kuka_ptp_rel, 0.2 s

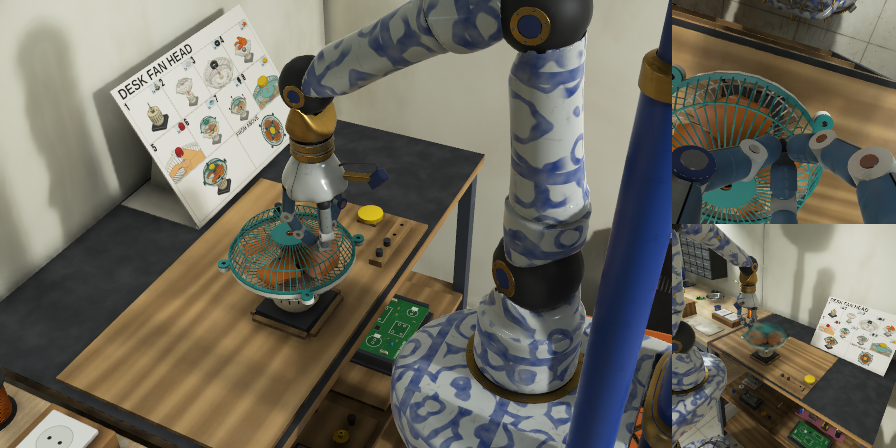R joints 37 -1 37 125 0 56 -76, 379 -1 211, 0 -1 -100, 25 97 -1, 6, tips 0 -11 145, 10 5 145, -10 5 146. Torso joints 556. Base. Camera -107 801 960, 39 -69 -61, -88 -47 -4

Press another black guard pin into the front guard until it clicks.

PTP_REL {A1 -3.17, A2 2.08, A3 2.64, A4 1.19, A5 -1.06, A6 -2.79, A7 8.21}
GRIP(32.6)
